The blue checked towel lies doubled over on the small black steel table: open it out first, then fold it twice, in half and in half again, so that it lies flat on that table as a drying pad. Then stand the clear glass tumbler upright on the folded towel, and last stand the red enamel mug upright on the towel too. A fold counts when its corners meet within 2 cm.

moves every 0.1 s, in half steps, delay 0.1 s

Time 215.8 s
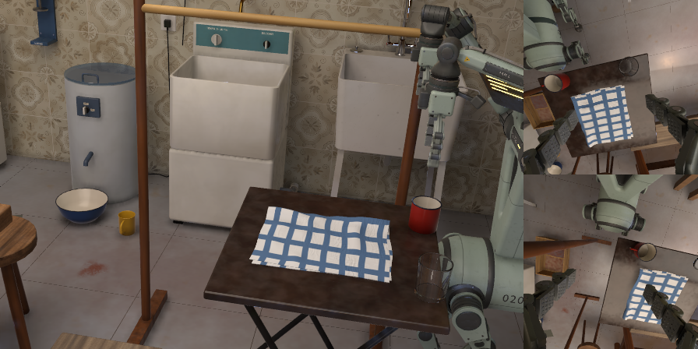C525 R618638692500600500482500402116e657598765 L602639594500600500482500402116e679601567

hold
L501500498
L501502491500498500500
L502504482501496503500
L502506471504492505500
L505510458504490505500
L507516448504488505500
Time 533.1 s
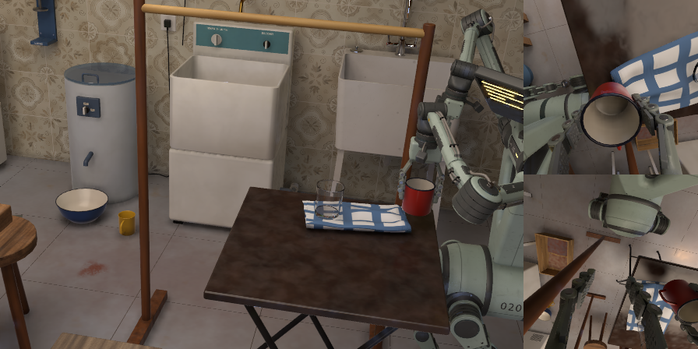C525 R640677706486599505483502402060e678600781 L612693656501600500402501518078e622655576

L412496532e477478537
L426504527e480490532
L442514521
L467528512
L487540506
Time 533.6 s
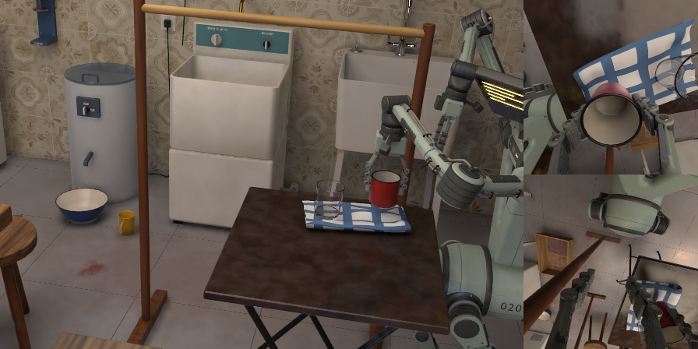C525 R640677706486599505483502402060e678601781 L592694663501600500402501518078e617653585

L497542501
L498534499
L500518500
hold
hold
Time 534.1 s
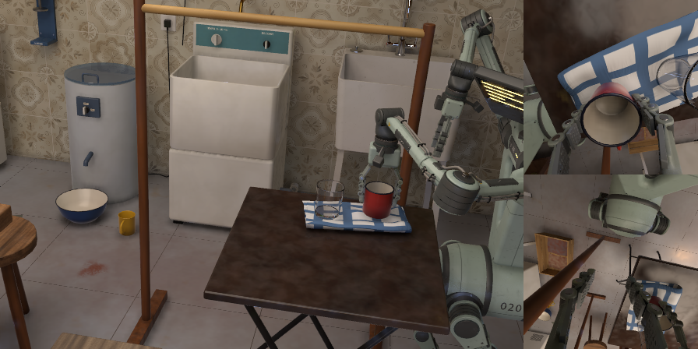C525 R640677706486599504482502402060e678601781 L592702664500600500402500518078e617656584

L500500500
L500504500
L500508500
L501508498
L500508500
L500508500
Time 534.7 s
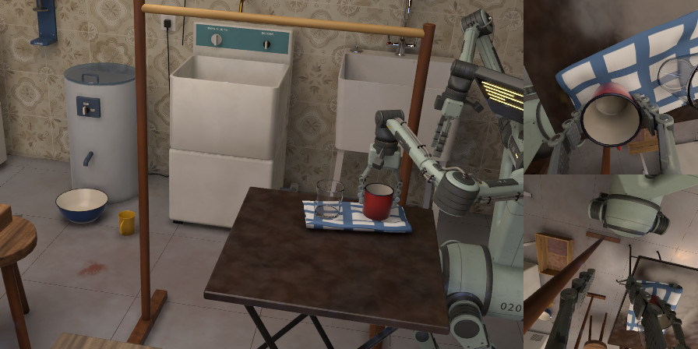C525 R640677706486599504483502402060e678601781 L592704664500600500402500518078e617657584

L500510500
L500508500
L500508500
L500500500
hold
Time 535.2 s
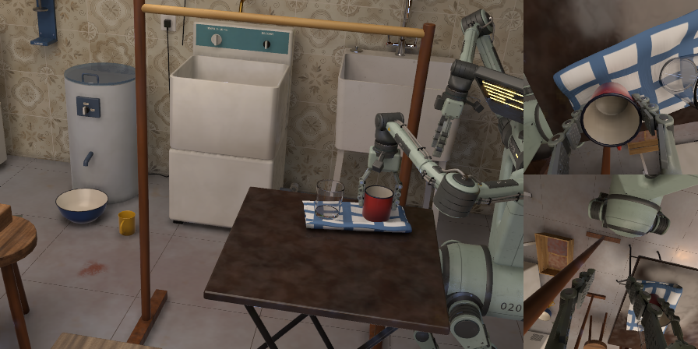C525 R640677706486599504483502402060e678600781 L592705664500600500402500518078e617658583

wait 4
L500500500500500500526
L500498500
L500480500
L500456500
L500436500
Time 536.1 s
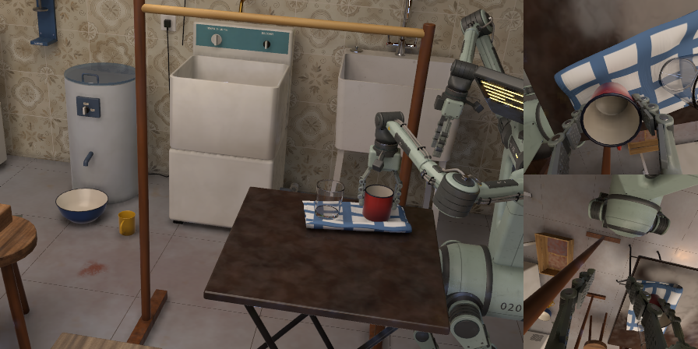C525 R640677706486599504483502402060e678601781 L591702663500600500402500518081e617656584

L500430500
L500440500e506458506
L500456500e510454504
L500476500e506472501
hold
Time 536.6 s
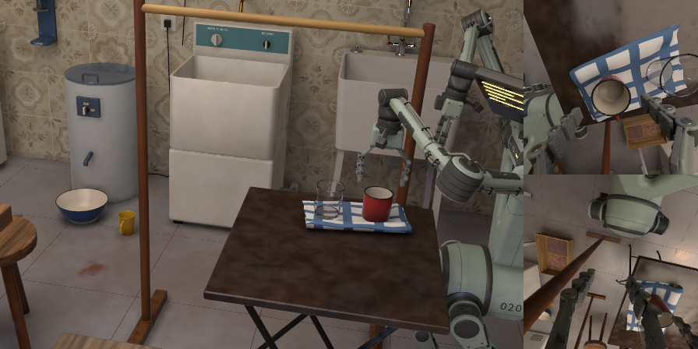C525 R640677706486599504482502402060e678600781 L592686664500600500402500518104e618647586

L500500500
hold
L501496498
L502478489
L503458476500498500500e519474484
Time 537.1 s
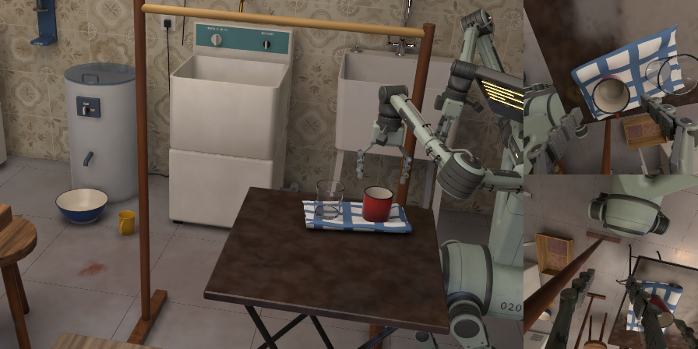C525 R640677706486599504483502402060e678600781 L592685663500600500402500518104e618646585

L512452454502492501500e537466464
L523458432500486500500e547476447
L528468416500482500500e558482437
L531478413500480500500e562494435
L531480416498480499500
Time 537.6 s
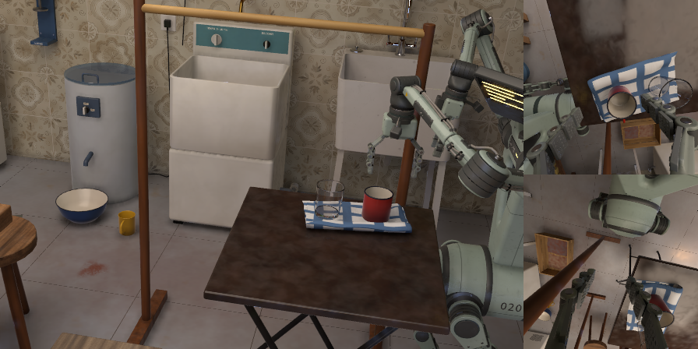C525 R640677706486599504482502402060e678601781 L597675646500600501400499506104e632640570

L529482419498482499500
L524486435498484499500
L518490452498488499500
L508496476
L501500494
